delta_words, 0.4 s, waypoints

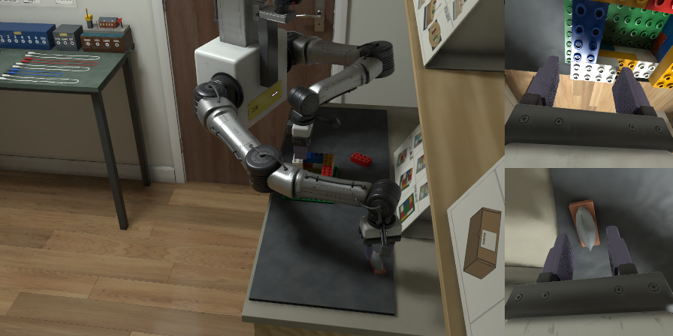R 290 1054 1097, 0 100 0, -99 0 -10, 42. L 126 1017 1532, 0 100 0, -23 0 -97, 68. Base. Camera 1119, -2 58 82, 100 3 0

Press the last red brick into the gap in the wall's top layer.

R right 4 down 3 away 4 tipaway 0 L right 147 down 4 away 36 cw 21 close 22 B500500500
